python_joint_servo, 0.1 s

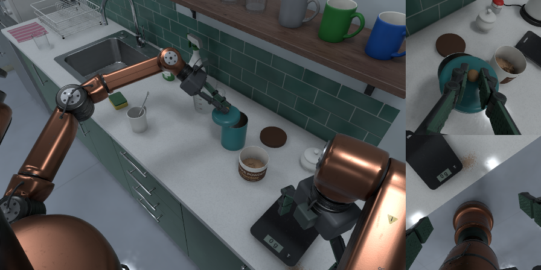R joints 156 80 -121 66 -57 115 -148, 539 -390 1227, 0 0 -100, -34 -94 0, 138. L joints 114 58 -94 53 -32 60 -51, 837 110 1116, 38 -67 -64, -87 -49 0, 19. Torso joints 234. Camera 219 -429 1824, 47 50 -73, 72 -70 -2
right.servo_j([2.715, 1.388, -2.108, 1.152, -1.000, 2.006, -2.586])
right.gripper.move(0.138)
left.servo_j([1.985, 1.007, -1.634, 0.925, -0.556, 1.045, -0.891])
left.gripper.move(0.019)
torso.move(0.234)

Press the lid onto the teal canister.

right.servo_j([2.714, 1.388, -2.108, 1.150, -0.999, 2.007, -2.587])
left.servo_j([1.965, 0.921, -1.635, 0.808, -0.542, 1.050, -0.922])
left.gripper.move(0.000)
